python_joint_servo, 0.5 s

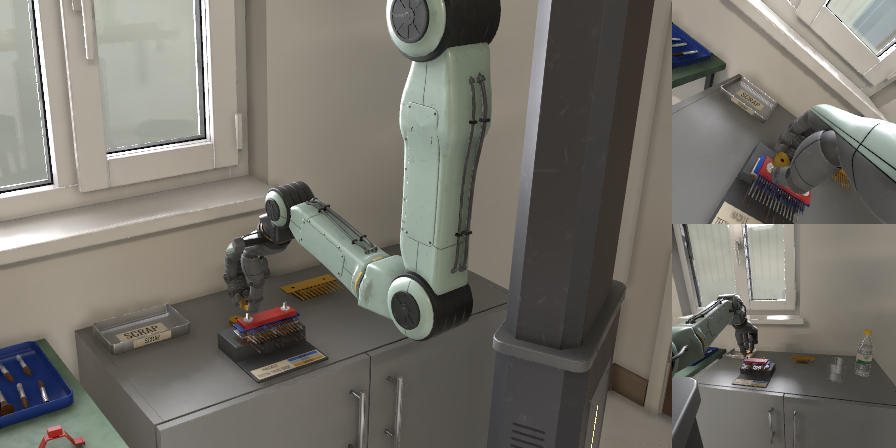R joints 23 -7 112 -3 -68 5, 502 -164 923, 0 0 -100, 89 -45 0, 20, tips 19 36 149, 31 76 150, 8 75 150, -13 52 67. Torso joints 795. Base. Camera -319 1050 1653, 43 -83 -36, -88 -47 2
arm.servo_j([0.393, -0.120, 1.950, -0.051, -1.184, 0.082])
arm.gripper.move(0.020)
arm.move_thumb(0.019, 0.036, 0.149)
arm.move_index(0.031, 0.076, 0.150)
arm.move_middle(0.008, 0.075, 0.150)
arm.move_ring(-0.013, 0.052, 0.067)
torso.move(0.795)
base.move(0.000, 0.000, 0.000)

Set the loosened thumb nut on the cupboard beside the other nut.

arm.servo_j([0.402, 0.038, 1.806, -0.045, -1.198, 0.072])
arm.gripper.move(0.006)
arm.move_thumb(0.020, 0.048, 0.146)
arm.move_index(0.030, 0.070, 0.148)
arm.move_middle(0.008, 0.069, 0.148)
arm.move_ring(-0.013, 0.051, 0.067)
